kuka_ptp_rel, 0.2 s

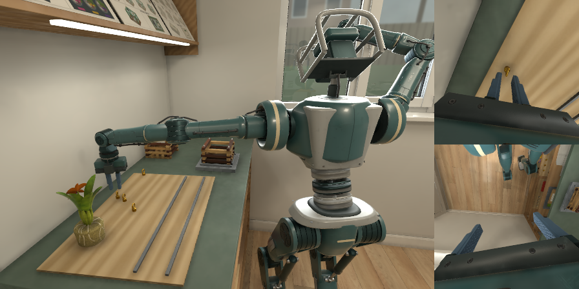R joints 161 39 -113 98 -34 108 -123, 301 -183 457, 0 0 -100, 0 100 0, 110. L joints 82 95 -101 32 -73 81 -62, 151 815 67, 0 -1 -100, 6 -100 1, 22. Torso joints 386. Base. Camera -757 493 550, 94 -10 -34, -12 -99 -2

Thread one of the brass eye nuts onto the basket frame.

R: PTP_REL {A1 0.06, A2 0.10, A3 0.01, A4 0.09, A5 0.01, A6 0.02, A7 0.02}
L: PTP_REL {A1 -2.38, A2 -1.12, A3 -5.70, A4 -0.44, A5 7.37, A6 -3.71, A7 -0.92}
